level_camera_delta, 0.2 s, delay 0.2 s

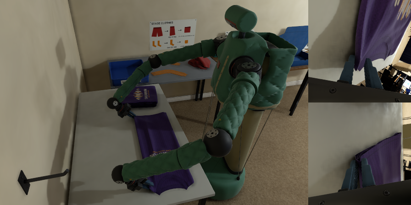R -161 1039 1308, 69 71 16, 69 -70 16, 10. L -24 1040 693, 69 71 17, 69 -71 16, 21. Base. Camera 1068, 0 57 82, 100 0 0

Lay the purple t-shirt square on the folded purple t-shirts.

R498499499500500500516 L498499499500500500504 B500500500
